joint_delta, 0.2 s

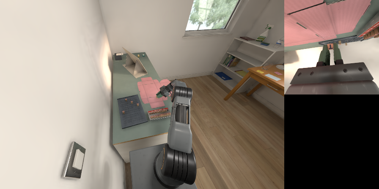R joints 26 68 56 42 81 50, 609 -130 76, 4 72 -69, -100 5 -1, 14. Torso joints 517. Base. Head -11 46. Camera 19 150 746, 68 -14 -72, -20 -98 0

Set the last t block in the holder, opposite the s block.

R468434566400402549495 B500500500 E500500
